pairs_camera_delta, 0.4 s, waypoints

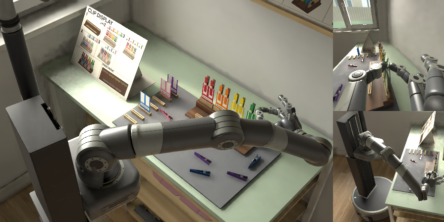R 375 3 1689, -51 -49 71, 86 -29 42, 4, tips 0 -17 176, 30 94 176, 0 11 177, -30 94 177. Base. Camera 1361, 0 -72 -69

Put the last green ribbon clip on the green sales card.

position x=+0 y=+2 z=+2 rotation rx=+0.5 ry=+0.0 rz=+0.0 grip=-4 thumb thumb_x=+0 thumb_y=+4 thumb_z=-2 index index_x=+0 index_y=+0 index_z=+1 middle middle_x=+0 middle_y=-7 middle_z=-3 ring ring_x=+0 ring_y=+0 ring_z=+0 | base forward=+0 left=+0 turn_left=+0.0
